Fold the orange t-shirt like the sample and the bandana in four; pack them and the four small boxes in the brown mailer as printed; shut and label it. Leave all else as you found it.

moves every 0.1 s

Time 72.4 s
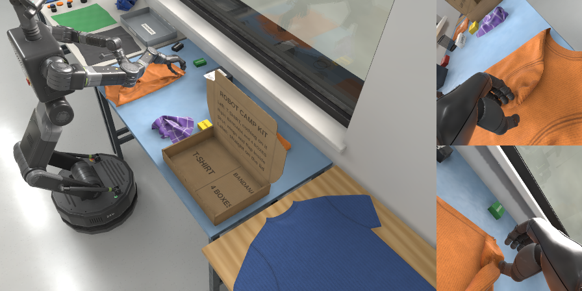C547 R442833710536593500574471561032t515523624i521570625m504570625r488571622l472573609e393776618 L367842694496600504429495570028t515475624i521431625m504431625r488431621l472429609e280788731

R495481486503497507500t500499500 L487498515503500503500r500499500
R494481485503496507500 L488496513502500502500t500502500i500499500m500499500r500499500l500499500
R493481481501496508500 L488489512500496500500
R491481478500496509500 L489482510499492498500m500499500r500499500l500499500
R490481476501495510500 L489479510498490498500
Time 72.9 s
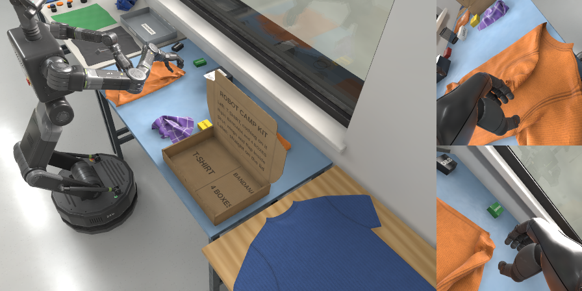C547 R438824701523597505573479566033t515522624i521571625m504571625r488571622l472573609e403774603 L361838702495600505425493566031t515476624i521430625m504430625r487430621l472428609e272784734

R490482475501495510500 L489478510498490498500i500499500m500499500r500499500l500499500e480485508
R489487473500494508500e513493470 L489477511498488497500
R486491472499493506500e511493469 L489476512498487497500t500501500m500499500r500499500l500499500
R485494472499493505500 L489477512498487497500
R486494475500494505500 L490479511498488498500
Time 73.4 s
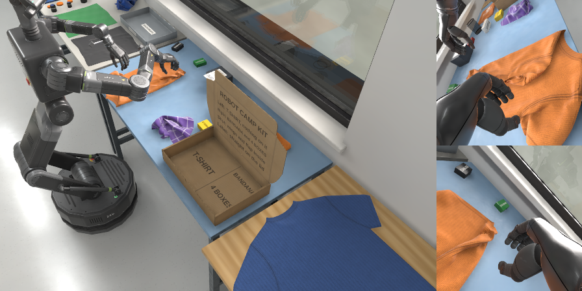C547 R431818687510599507567488574033t515522624i521571625m504571625r488571622l472573609e410771586 L355826708499600501412499548033t514477624i521429625m504429625r487428621l472427609e260776737

R492496484500496503500 L493487507499493499500
L498495502
hold
hold
R499499499
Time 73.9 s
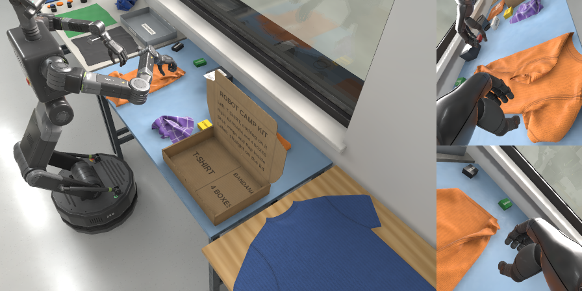C547 R429817684507599507564490576033t515522624i521571625m504571625r488571622l472573609e410771582 L354823710500600500409500542033t514477624i521429625m504429625r487428622l472427609e257773738

Rt500499500i500501500m500501500r500501500l500501500
R497499498i500502500m500502500r500502500l500502500 L499499497
R493499497500501501500i500501500m500501500r500501500 L499500496t501500500i500501500m500501500r500501500l500501500
R487500496500502501500t500496500i500503500m500503500r500503500l500504500 L498501495
R483500495500502500500t500499500i500501500m500501500r500501500l500501500 L497502493t500499500
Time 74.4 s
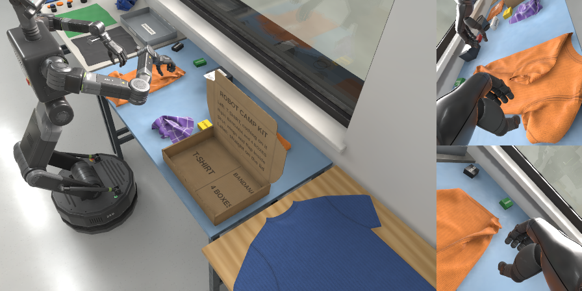C547 R426817683506600507566491575036t515521624i521573625m504573625r488573622l472576610e410771581 L354823709500600500409500542032t515477624i521430625m504429625r487429621l472427609e257774737

R479501494499502500500t500494500i500506500m500506500r500506500l500505500 L497504492500499499500t500497500i500501500m500501500r500501500
R476502493499503501500t500499500i500501500m500501500r500501500l500501500 L497504491t500492498i500503499m500502499r500502500l500501500
R475503493499503501500t500494500i500505500m500505500r500505500l500505500 L497505491500500499500t500498500i500501500m500501500
R475503493499503501500t500499500i500501500m500502500r500501500l500503500e499504500 L497505491t500501500i500499500r500501500
R475504493499503501500t501494500i500506500m500506500r500506500l500506500e499504501 L498505491499500499500t500501500i500499500r500501500l500502500
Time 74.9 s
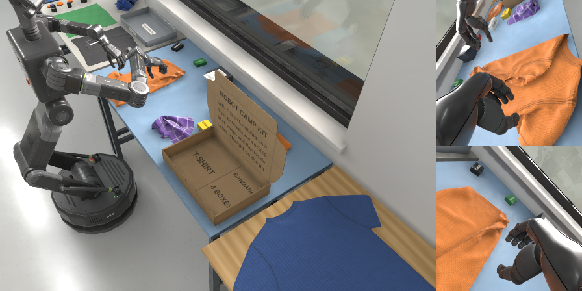C547 R413819680505600506569492572047t514516624i521578625m504579625r488579622l472581610e409774581 L352826705502600500409502542027t515473624i521431625m504431625r488431621l472428609e255775737

R476505492t501498500i500503500m500503500r500503500e498505501 L498505491t501495499i500503499m500502499r500502500
R476506492499502501500t500495500i500505500m500504500r500505500l501504500 L498506492t500501500i500499500m500501500
R476506492499503501500i500502500m500503500l501504500 L498506492500500499500t500495499i500502500m500502499l501502500
R476506493499503501500t500494500i500505500m500505500r500505500 L498506492t500501501i500500501m500502501
R477506492500503501500t500495500i500503500m500504500l500504499 L497506493t500498500m500501500r500501500l500502500
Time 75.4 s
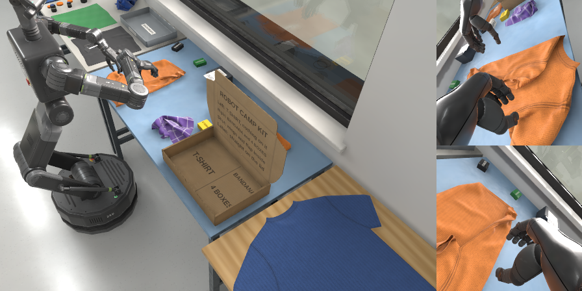C547 R401822676504600504573494568059t515510624i521584625m504584625r488585622l473589609e407778582 L351830701503600499409503542022t515470623i521432625m504433625r488433621l473431609e255777736

R477506492500503501500t500495500i500505500m500504500r500504500l500502499 L498506494500500499500t501491498i500504499m500503499
R477507492499503501500t500496500m500503500r500502500l500503499 L499507494t500501500i500501500m500501500r500502500l500502500
R477507493t500496500i500505500m500504500r500505500l500503499 L499507494t500497500i500503500m500502500l500501500
R475508492499502501500t500495500i500505500r500503500l500503499e495507505 L499507495t499504502i500500501m500501501l500501500
R474509491499502501500i500505500m500505500r500505500l500503499 L499507495500500499500t500501500i500501500m500501500r500501500l500501500
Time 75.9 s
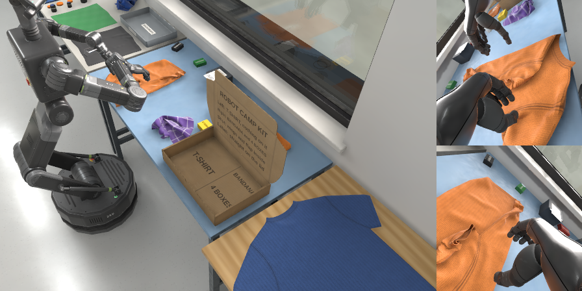C547 R388826672503600503576496565073t515503624i521591625m504590625r488591622l473593608e404784584 L350834699504600499409504542017t515468624i521435625m504435625r488435621l472433610e254779734

R474510491499502501500t500494500i500505500m500503500r500504500l500503499 L499507495t500493498i500504499m500503499r500502500l500502500
R478512492499502501500i500504500m500505500r500505500l500504498 L499507496t500499500i500501500m500501500
R482513493499502501500t500494500i500506500m500503500r500505500 L500508496t500496500i500503500m500501500r500502500l500502500
R488516495i500504500m500506500r500505500l500504498 L500508496t500503502i500501501m500501501
R494517497t500493499i500506499m500509500r500508500l499506497 L500507497t500498500i500502500m500501500r500501500
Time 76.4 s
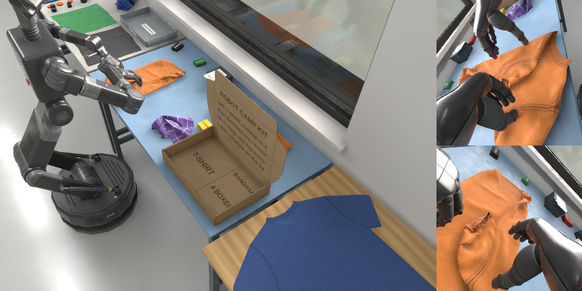C547 R377834669502600501578498562089t515494624i521600625m504597625r487598622l473596607e400790586 L350839697505600498409505542013t515465624i521438625m504437625r488437621l472436609e254781733

R497515498l499506497 L500506498t501493498i500505498m500503499
R499512499l499506497 L500504498t500502500i500501500m500501500
R499510499e499502500 L500504498
R500508499500501500500i500501500 L501505499i500498501
R501506499 L501505499i500499500
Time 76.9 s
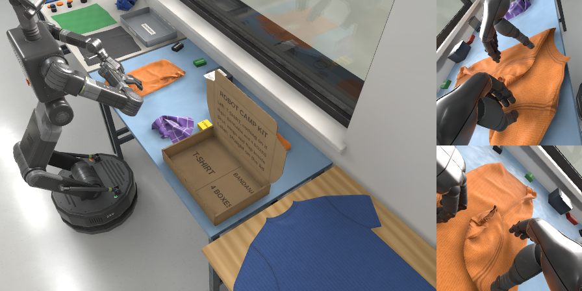C547 R376840668502600501579498562096t515489623i521604624m504604625r487604622l472603603e398792585 L350842696505600498409505542013t515467624i521439625m504439625r488438621l472436609e254783733

R500506499 L500505499
R500506499 L500505499
R500506499 L500505499
R500505499 L500503499
hold
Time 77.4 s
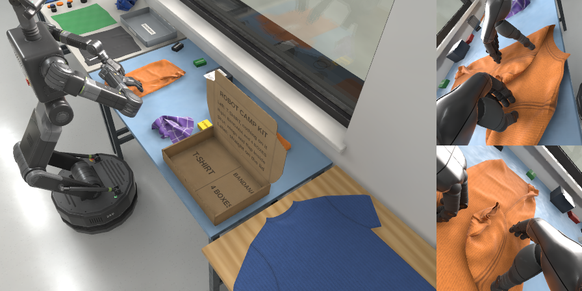C547 R376844668502600501579498562096t515489623i521604624m504604625r487604622l472603603e397794585 L350844696505600498409505542014t515468624i521439625m504439625r488438621l472436609e254784732

hold
hold
R503500497500498500500t501501500m501500500
R505500494500496500500 Lt500500501
R505500492500496500500 L500502499
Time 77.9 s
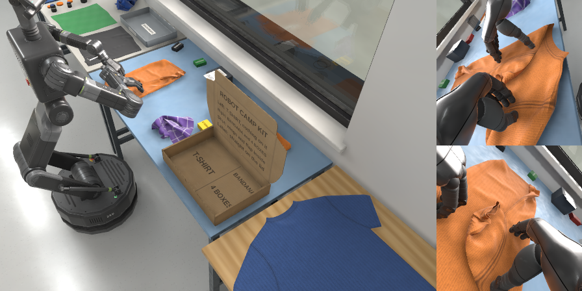C547 R377844667502600501576498564096t516490623i521604624m504605625r487604622l472603603e398793583 L350844696505600499409505542014t515468624i521439625m504439625r488438621l472436609e254784732

R505500491500497500500
R505500492500496501500
R506500492500496500500t499500500
R506500492501496500500
R505500492500496500500m499499500
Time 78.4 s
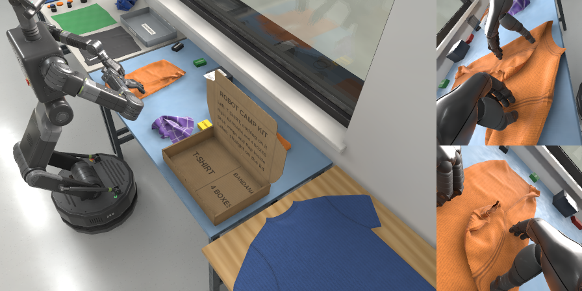C547 R379844663501600502572498570096t516490623i521604624m505605625r487604622l472603603e400791576 L350844696505600499409505542013t515467625i521439625m504439625r488438621l472436609e254784732

R505500492500496500500t498500499 Lt501501500
R505500493500496500500t498501499e506492490
R506500493500496500500t499503500m499499501
R505500493500496500500t499504501
R503500495t499504501
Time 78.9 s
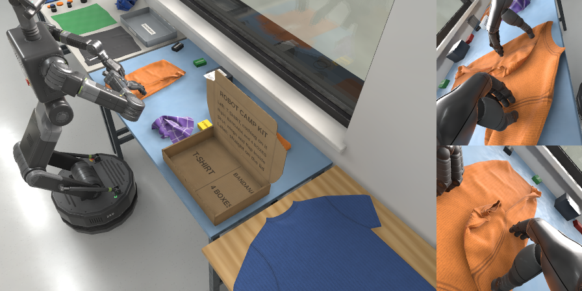C547 R382844660501600501566498575096t515493623i521604624m504604626r487604622l472603603e403788571 L350844696505600499409505542014t515468624i521439625m504439625r488438621l472436609e254784732

Rt499503501
Lt501501500
hold
Rt499500500
hold
Rm500500499
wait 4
Rt499500500 Lt501502501
Rt500500499
Rt500500499m500500501
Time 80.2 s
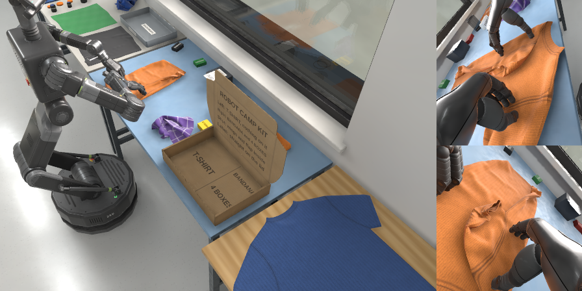C547 R382844659501600501567498575095t516494623i521604624m504604625r487604622l472603603e403787571 L350844696505600499409505542014t515468624i521439625m504439625r488438621l472436609e254784732

Rt499500500
Rt500501501
hold
hold
hold
Rt499500500
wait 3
Rm500500499
Rt500500499
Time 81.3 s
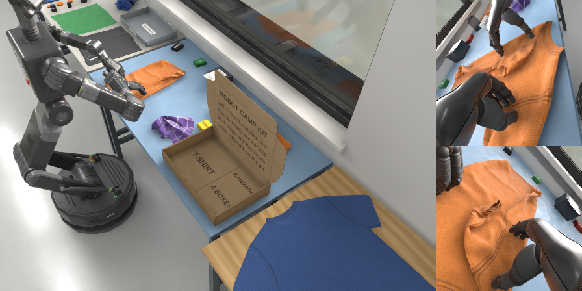C547 R382844659501600501567498575095t515494624i521604624m504604625r487604622l472603603e403787571 L350844696505600499409505542014t515468624i521439625m504439625r488438621l472436609e254784732

hold
hold
hold
Rt500500501
Rm500499501
hold
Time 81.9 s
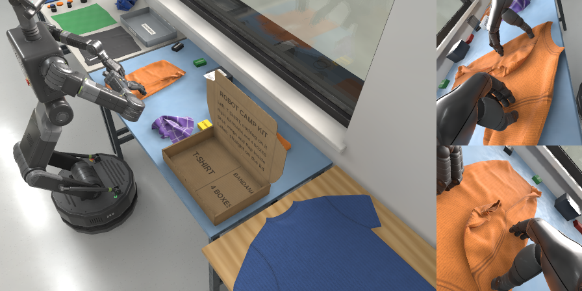C547 R382844659501600501566498575095t516494624i521604624m504604625r487604622l472603603e403787571 L350844696505600499409505542014t515468624i521439625m504439625r488438621l472436609e254784732

hold
hold
Lt500502500
hold
hold
hold
Rt499500500 L499502500
hold
hold
Rm500501500
hold
hold
Lt501502501
hold
Rm500500499
hold
hold
hold
Rm500499501
hold
hold
hold
Lt500503501
hold
hold
Rm499500500
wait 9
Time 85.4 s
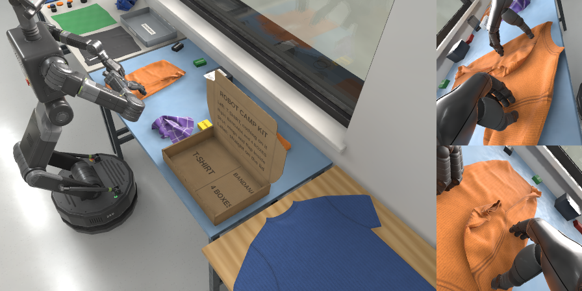C547 R382844659501600501566498575095t516494624i521604624m504604625r487604622l472603603e403787571 L350844696505600499409505542014t515468625i521439625m504439625r488438621l472436609e254784732

R500492498500496501500t499503501i500496501m500495500r500497499l500497502
R501485496499493501500t499505502i500494501m500497500r500499499l500498501
R501481496499492500500t500503501i500493501m500495500r500496500l500497502
R499482496499492501500t500502499i500495500m500495500r500494500l500496502 L499501500499501500500t501503500
R495486494498490502500t500500499i500496500l501494503 L498492497498505498500
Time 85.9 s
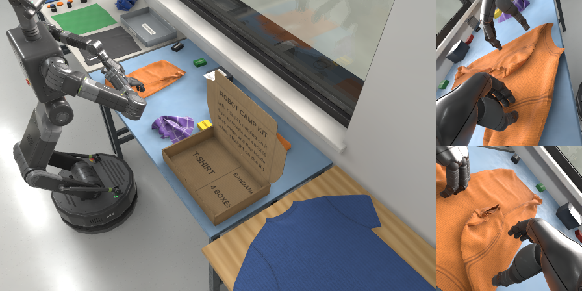C547 R382836657500600499556501583083t515499625i521596626m504598625r488598622l472598606e406782568 L350844696505600498410506543015t515469625i521439625m504439625r488438621l472436609e254784732

R491492491496487502500t500502499i500496500m500495500r500495500 L498483492498509496500
R488495489495485502500t500503500i500496500m500495500r500495500l500495502e507486495 L498483481499507496500t500499500
R488496488495486503500t500506500i500496500m500493500r500495500l500496502e506486496 L497491471
R488495489496486503500t500504500i500496500r500495500l500496501e505488496 L497496466500501500500t499498500
R488495490496486502500t500506500i500496500m500495500r500495500l500496501 L498496467
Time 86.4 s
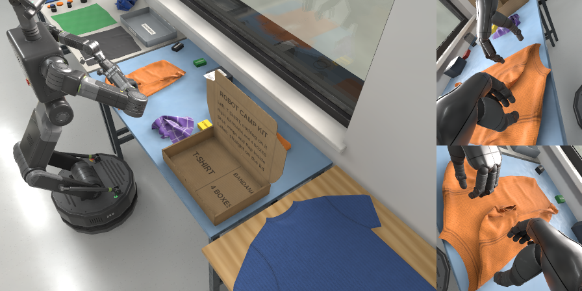C547 R375834652497600491532510594070t515504625i521589626m504589625r488590621l473589609e409776565 L349838683509599496414510550015t515469625i521439625m504439625r488438621l472436609e254784732

R490499493495487502500t500504500i500496500m500495500r500495500l500495500 L498500476
R492502496495487502500t500506500i500496500m500495500r500495500l499498500 L499504486t500499500
R492503497495487501500t500503500i500496500m500495500r500495500l499501499 L499507490
R493503497496488500500t500505500i500496500m500495500r500495500l499500498 L500506492
R493503497496488501500i500495500m500495500r500495500l499498498 L500505495
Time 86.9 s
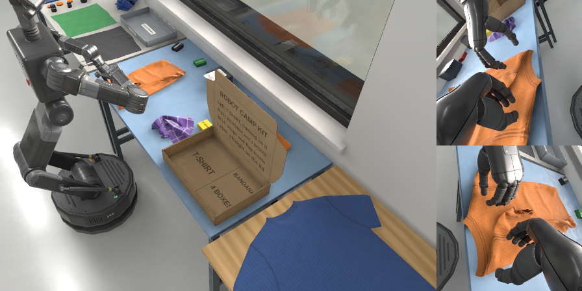C547 R371835649499598481509519598056t515511625i521583626m504581625r488582621l473582611e411772567 L349841676509600496414510550014t515468625i521439625m504439625r488438621l472436609e256790729

R493504497496489501500t500504500i500495500m500495500r500495500 L500506498
R495505499498493500500t500504500i500495500 L500506499
R498507500499497500500t500504500 L500505500
R500508499t500505500i500497500m500498500r500499500 L500505500
R500508499t500501500i500499500m501500500 L500505499
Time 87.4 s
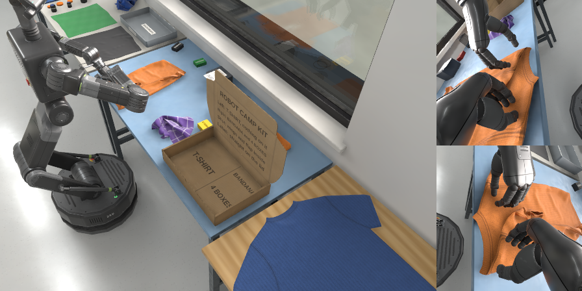C547 R369839649500598478500522598045t515517625i521577626m504577625r488578621l472580609e411773569 L349844676509599496414510550013t515467624i521439625m504439625r488438621l472436609e256791728

R500507499m500501500 L500503499
R500506500t500499500m500501500 Lt500501500
R501506500
R501505500
hold
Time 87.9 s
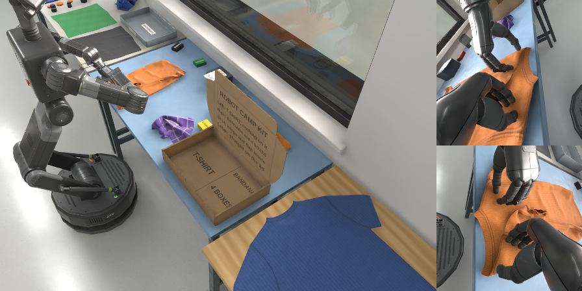C547 R369842649500598478500522598046t515516625i521577625m504578625r488578621l472580609e410774569 L349844676509600496414510550013t515467624i521439625m504439625r488438621l472436609e256791728

R500501500
Ri500501500
Lt501502501
R501500499
R503500496i500502500
R504500493
R505500492e502494492 Lt501503500
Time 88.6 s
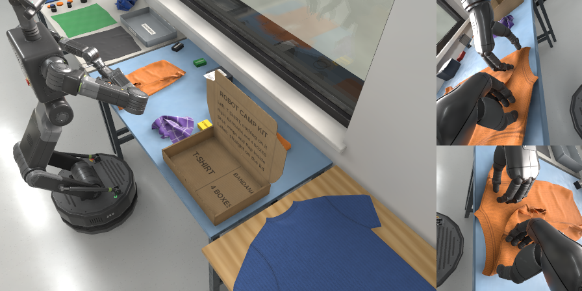C547 R370842647500598478500522598046t515516625i521578625m504578625r488578621l472580609e410774567 L349844676509600496414510550013t515467624i521439625m504439625r488438621l472436609e256791728

R505500492
R506500492m500499500
R505501491
R505500491i500499500
R505500491 Lt501503501
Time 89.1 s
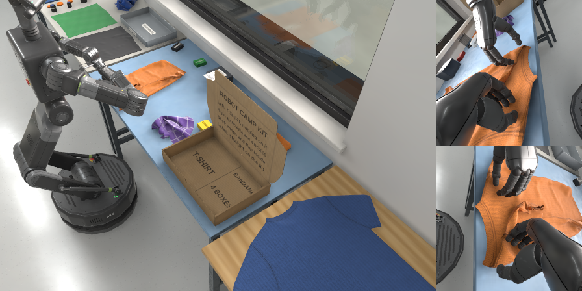C547 R372842643500598478500522598046t515516625i521579625m504577625r488578621l472580609e410772562 L349844676509599496414510550014t515467624i521439625m504439625r488438621l472436609e256791728

R505500492
R505501492i500498500
R505500492
R505500492 Lt501503502
R506500492
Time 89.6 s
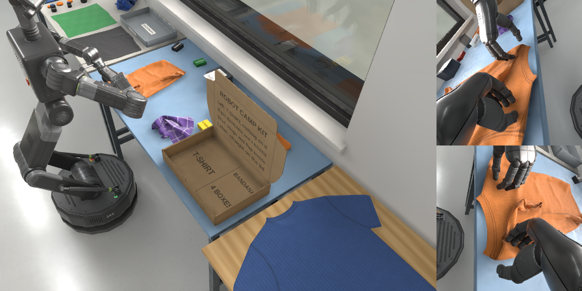C547 R375842639500598478500522598046t515516625i521577625m504577625r488578621l472580609e410770557 L349844676509599496414510550014t515468624i521439625m504439625r488438621l472436609e256791728

R505500492
hold
hold
R500500500 Lt501503500
Rm500501500
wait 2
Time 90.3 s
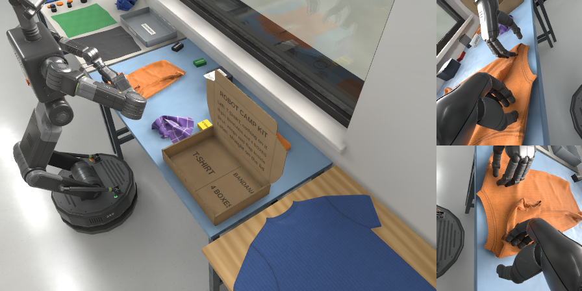C547 R376842637500598478500522598046t515516625i521577625m504577625r488578621l472580609e410770555 L349844676509599496414510550014t515467624i521439625m504439625r488438621l472436609e256791728

R500494498501500500500 L499497501t501504501i500499500m500499500
R500487497503500500500 L499490502t501506501i500498500m500498500r500498500l500498500
R502480496504500500500 L500482504
R503477494505500500500 L499478505t500501499i500498500m500498500r500498500l500498500
R508477490506500500500 L498480508500501501500t499500499i500498500m500498500r500498500l500498500
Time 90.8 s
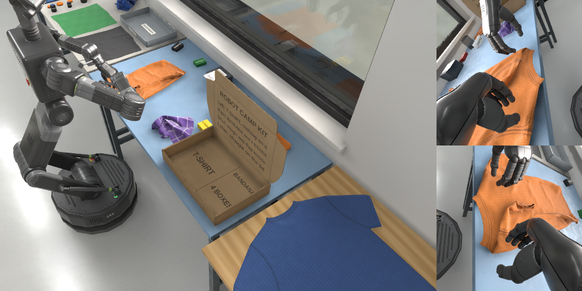C547 R377835635500599484500516599046t515516625i521577625m504578625r488578621l472580609e410766549 L348838677509600496414510550021t516473625i521437625m504437625r488436621l472434610e256788730

R512478487506500500500t500501500m500499500l500499500 L498483511500502501500i500498500m500498500r500498500l500498500
R518480484505500500500 L497487517500504501500t499501500i500497500m500497500r500497500l500497500
R523482482505500500500m500499500r500499500 L496490522501505501500t500502500i500497500m500497500r500497500l500497500
R526484480505500500500 L495492527501505501500t500503500i500497500m500497500r500497500l500497500
R527485478505500501500t500501500 L494493530501505502500m500498500
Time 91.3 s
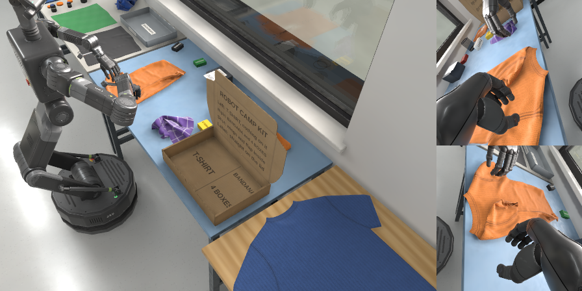C547 R387825627500600494500506600045t515517625i521577625m504577625r488577621l472579609e404757531 L346831687507600496418508556026t515474624i521432625m504432625r488432621l472430610e253779734

R527485478505500501500 L494495532501505502500t500503500i500497500m500497500r500497500l500497500
R526485479505501500500r500499500l500499500 L495496531501505501500
R524485479505501500500t500505499i500497500m500499500 L496498531501505502500t500503500i500497500m500497500r500497500l500497500
R522485479505500500500t500501500i500498500m500498500r500498500l500498500 L497500529501506502500
R520486481505500500500t500504500i500498500m500499500 L499502526502506502500t500503500i500497500m500497500r500497500l500497500
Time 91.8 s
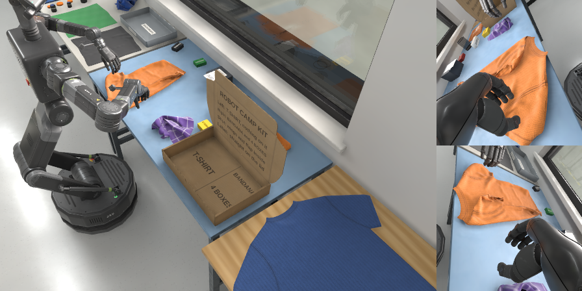C547 R401817615500600504501496600040t515520624i521575625m504576625r488576622l472578609e394749515 L344830704503600498424504564034t515478624i521429625m504429625r487428621l472426610e250772737

R518488483505500500500t500499500m500499500 L500503522502506502500
R515491486504500500500m500499500 L500503518502505502500t500502500i500498500m500498500r500498500l501498500
R510494490 L500502513501504502500
R505496495501500500500 L500501507t500501500
R502498499
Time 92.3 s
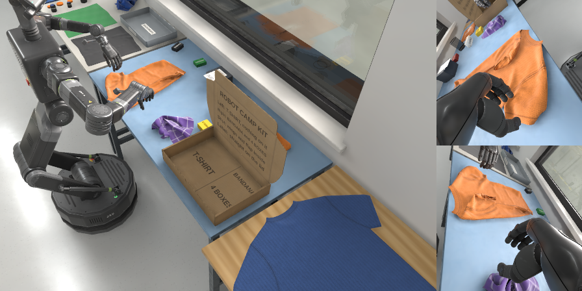C547 R407812609500599510501490599040t515519624i521574625m504574625r488575622l472577609e388746509 L344831712500600500429500570039t515480624i521426625m504426625r487425621l473424610e253772737

hold
hold
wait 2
R500500501 L501500501
R500501501
L500500501
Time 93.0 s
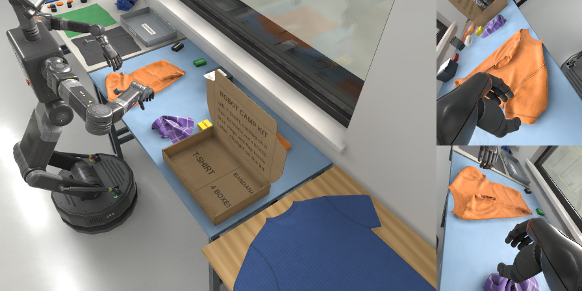C547 R407813609500599510501490599040t515519624i521574625m504574625r488575622l472577609e388746509 L344831713500600500429500570039t515480624i521426625m504426625r487425621l473423610e253772737

L500500501
hold
hold
L505509499501505500500t501497500i500502500m500501500r500501500l500501500
L510520499501511500500t501492499i500504499m500502499r500503500l500503500
L513524499500514500500t500498500i500501500m500501500
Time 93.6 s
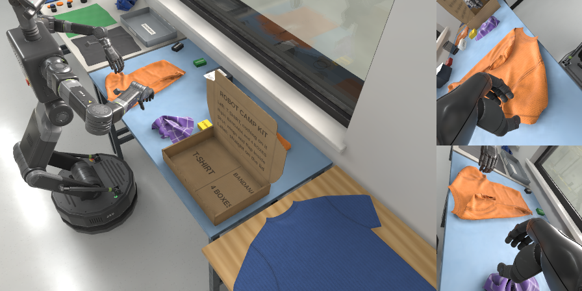C547 R407813609500599510501490599040t515519624i521574625m504574625r488575622l472577609e388746509 L346837712500600501437500577033t515476624i521429625m504427625r487427621l473425610e257776737

L512522499500513500500t500493499i500503500m500503500
L507516499500508500500t500502500i500500501m500501500
R500499500 L502510500m500501500
L499507500t500504501i500499500
L499506500e502500500
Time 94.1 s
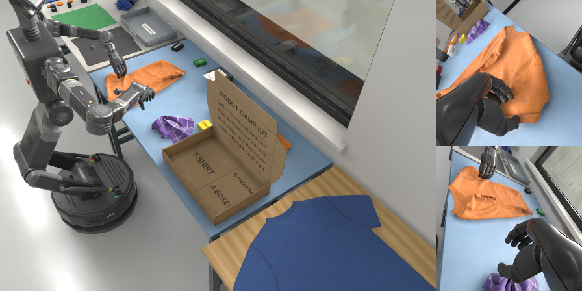C547 R408813609500599510501490599040t515519624i521574625m504574625r488575622l472577609e388746509 L349844712500600500445500583033t515477624i521429625m504429625r487428621l473426610e263781735

Le502498501
L500502501
hold
Lt499499500i500501500m500502500r500502500l500501500
L499502501t500495499i500502500m500501500r500506500l500506500
Lt500490498i500505499m500502499
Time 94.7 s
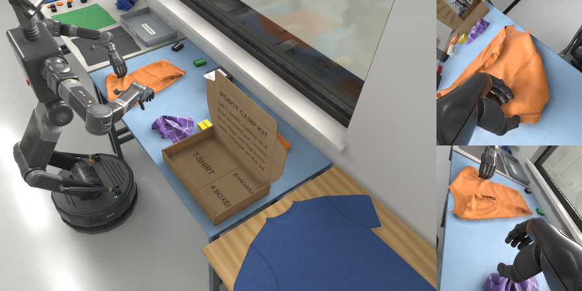C547 R408813609500599510501490599040t515519624i521574625m504574625r488575622l472577609e388746509 L349844712501600500444500583029t515475624i521430625m504430625r487432621l473430610e264780735

Lt501487497i499506499m500502499
Lt501488497i499506499m500503499r500502500l500502500
Lt501488497i500507499m500504500l500502500
Lt501489497i500507499m500505500r500502500
Lt500491497i500506498m500504499r500503500l500503500
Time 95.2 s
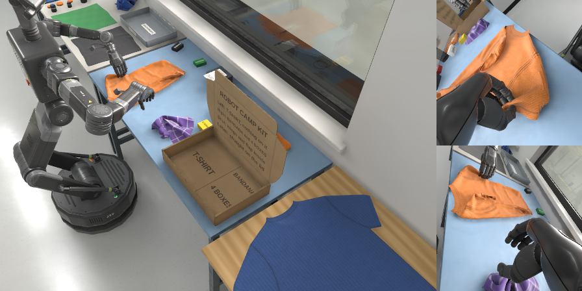C547 R408813609500599510501490599040t515519624i521574625m504574625r488575622l472577609e388746509 L349845712501600500444500583003t517457620i521440624m504436624r488436621l473434610e263780735

Li500505499m500504500r500504500l500504500
Lt500498500
Lt500496499i500505499m500502500r500502500
Lt501492497i500507498m500503499r500502500l500502500
Lt501490496i500508498m500504499r500502500l500502500
Lt501488495i499510497m500504499r500502500
Lt501484493i499512496m500505499r500502500l500502500
Lt502482491i499514495m500506498r500502500
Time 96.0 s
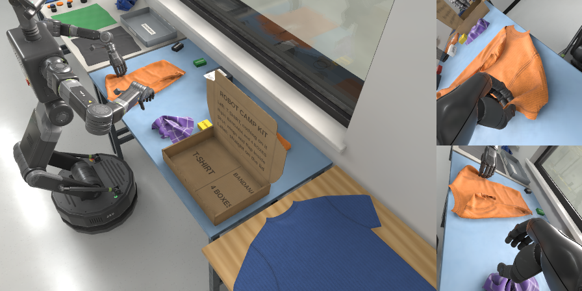C547 R408813609500599510501490599040t515519624i521574625m504574625r488575622l472577609e388746509 L349845712500600500444500583000t517455620i521440624m504441624r488442621l472440610e263780735

Lt502481491l500502500
Lt502480490i500516494m500506498r500502500
Ll500502500
Lt502480490i499517494m501507498r500502500
L499501500500500501500
Lt502479489l500501500
L500502500t502478489i499518493m500507497r500501500l500502500
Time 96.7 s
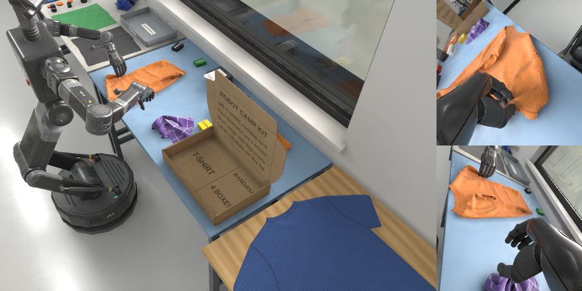C547 R408813609500599510501490599040t515519624i521574625m504574625r488575622l472577609e388746509 L349844712500600500444500583000t517455621i521440625m504443624r488445622l472444610e264780735

hold
Lr500501500
Li499519493r500501500
Lt502478488r500501500
Lt502477488m501507497r500501500
L499502500m501507497r500501500l500501500
L499500500501500501500
L500497499502500502500m500507497
L501494498504500503500i496519492
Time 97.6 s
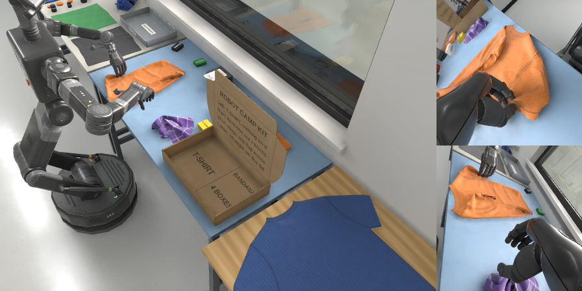C547 R408813609500599510501490599040t515519624i521574625m504574625r488575622l472577609e388746509 L349844712498600502444497583000t518454621i523440626m504444624r488447622l472445610e264780736

L503490497505500504500
L504488496505500506500m500507497
L504488496506500506500i500520492
L504490497506500506500t503477488
L503491497506500506500r500501500
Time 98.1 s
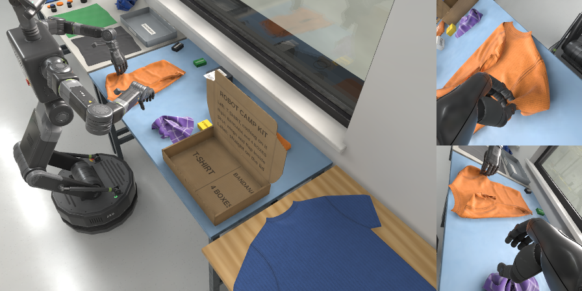C547 R408813609500599510501490599040t515519624i521574625m504574625r488575622l472577609e388746509 L351838710487598513445483582000t517454621i522440626m503445624r488447622l472446610e270778737

L503492496506500506500
L504492496506500506500i498521492m501507497l500501500
L504493497506500507500
L503493496506500507500t502476487
L503494496506500506500m501507497r500501500
